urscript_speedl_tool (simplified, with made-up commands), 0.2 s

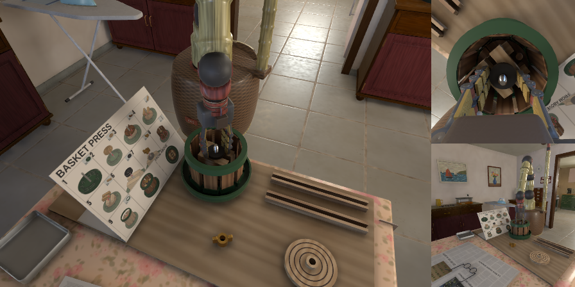R 0 588 554, 0 100 2, -92 1 -40, 55. Base. Camera 1519, 0 71 70, 100 0 0

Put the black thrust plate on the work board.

speedl(in_tool([0.005, 0.000, -0.078, 0.00, 0.00, 0.00]), a=5)
rq_move(165)
set_base([0.000, 0.000, 0.00])
